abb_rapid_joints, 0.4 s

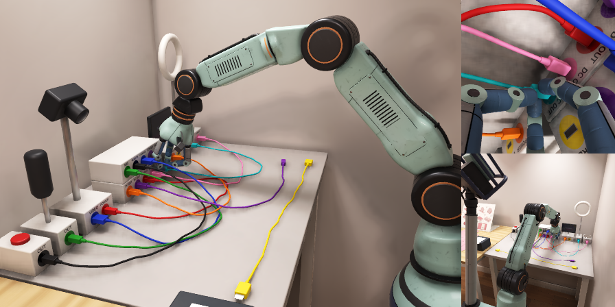R joints 8 22 78 7 44 -11, 651 -74 34, 39 0 -92, 92 0 39, 6, tips 0 -10 134, 12 2 146, -12 1 146. Torso joints 51. Base. Camera 149 843 446, 30 -89 -35, -95 -32 -2
MoveAbsJ [8.1,22.1,78.4,6.7,43.6,-11.4], vmax, fine, tool0;
g_MoveTo 6.2;
Set_thumb [0.0,-9.6,133.5];
Set_index [12.1,1.5,145.9];
Set_middle [-11.5,1.2,145.6];
Set_torso [50.7];
Set_base [0.0,0.0,0.0];

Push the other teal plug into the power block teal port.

MoveAbsJ [8.3,21.1,80.5,7.1,42.1,-11.9], vmax, fine, tool0;
g_MoveTo 0.0;
Set_thumb [0.0,-5.3,132.8];
Set_index [-6.9,-2.8,134.9];
Set_middle [7.5,-4.1,134.2];
Set_base [0.1,0.0,0.0];
